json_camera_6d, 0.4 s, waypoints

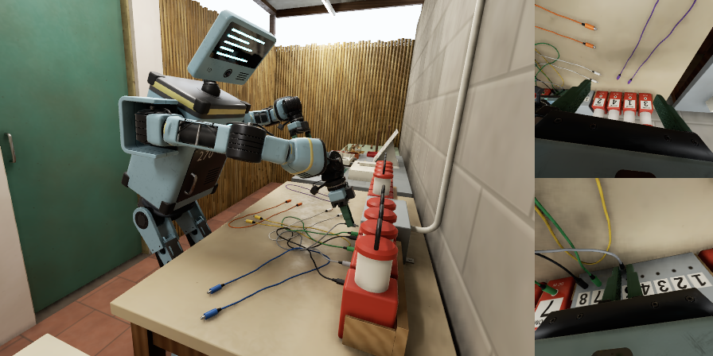R 273 146 923, 35 93 6, 38 -21 90, 11. L 176 -142 1296, 31 95 -2, 61 -18 77, 110. Base. Camera 413, 3 -97 -25
{"right": {"position": [0.273, 0.146, 0.923], "rotation": [-0.852, 0.296, 0.431, 0.384, -0.205, 0.900], "gripper": 0.011}, "left": {"position": [0.176, -0.142, 1.296], "rotation": [-0.733, 0.250, 0.633, 0.606, -0.184, 0.774], "gripper": 0.110}, "base": [0.000, 0.000, 0.000]}

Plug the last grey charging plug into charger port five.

{"right": {"position": [0.292, 0.150, 0.916], "rotation": [-0.851, 0.298, 0.432, 0.385, -0.206, 0.900], "gripper": 0.000}, "left": {"position": [0.177, -0.142, 1.296], "rotation": [-0.733, 0.249, 0.633, 0.606, -0.183, 0.774], "gripper": 0.110}, "base": [0.000, 0.000, 0.000]}
